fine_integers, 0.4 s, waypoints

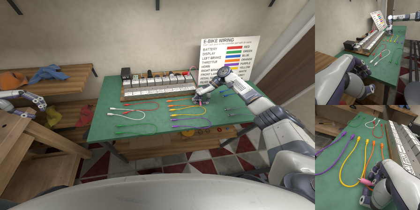R 537 -301 -1, -34 3 -94, 10 100 0, 12, tips 17 28 106, 17 67 108, 6 43 74, -10 40 66, -21 39 60. L 390 479 183, -25 -49 -84, -75 64 -15, 24, tips 15 -28 124, 21 -66 125, 4 -66 125, -12 -67 122, -27 -69 109. Base. Camera 125 -4 539, 61 -3 -79, -5 -100 0
53714,-30098,-132,-1346,-27915,-265,1243,1729,2751,10644,1724,6683,10776,626,4304,7394,-975,4040,6570,-2111,3866,5996,39049,47875,18287,10537,-24312,5038,2380,1510,-2751,12443,2097,-6616,12537,408,-6646,12498,-1241,-6717,12170,-2741,-6880,10932,0,0,0

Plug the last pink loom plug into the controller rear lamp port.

53720,-30091,-453,-1347,-27930,-258,1247,1744,2688,10626,1703,6649,10781,625,4357,7453,-978,4046,6569,-2087,3859,6002,39041,47865,18292,10537,-24312,5040,2336,1518,-2753,12445,2095,-6638,12465,409,-6578,12545,-1244,-6710,12173,-2735,-6864,10930,3,-13,1
